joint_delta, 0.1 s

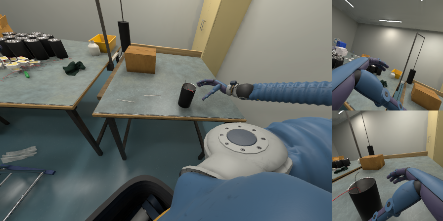R joints 71 140 -95 129 -136 -16 -77, 314 -693 124, 65 52 -56, 70 -70 16, 116, tips 15 -27 139, 23 111 142, 6 111 142, -11 111 138. L joints 63 25 -27 126 40 -64 87, 687 -12 401, 24 -92 -32, -93 -13 -33, 116, tips 15 27 139, 24 -111 142, 6 -111 142, -9 -32 71. Torso joints 225. Camera 118 -68 507, 41 -58 -70, -74 -66 12

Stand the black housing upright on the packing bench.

R508495495501499509495500t500500500i500500499m500500500r500500500 L501500500500500499500500t500500500i500500500r500500501
